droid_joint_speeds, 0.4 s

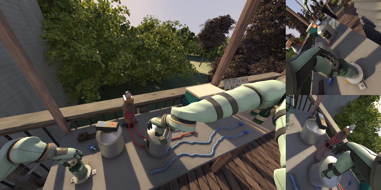R joints 103 75 -99 142 -143 66 -116, 379 -141 272, 0 0 -100, 93 36 0, 63, tips 12 1 104, 20 77 105, 5 77 106. L joints 20 61 -19 114 -117 83 117, 386 247 152, -1 0 -100, -27 96 0, 22, tips 13 -21 104, 20 -56 105, 5 -55 105. Torso joints 314. Base. Camera 113 -18 666, 83 -19 -53, -21 -98 1

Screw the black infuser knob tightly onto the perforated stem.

[0.00, 0.00, 0.00, 0.00, 0.00, 0.00, 0.00, 0.22, 0.000, 0.000, 0.000, 0.000, 0.000, 0.000, 0.000, 0.000, 0.000, 0.96, 0.02, -0.98, -0.65, 0.42, 0.92, -2.29, 0.91, 0.000, 0.000, 0.000, 0.000, 0.000, 0.000, 0.000, 0.000, 0.000, 0.000, 0.000, 0.000, 0.000]
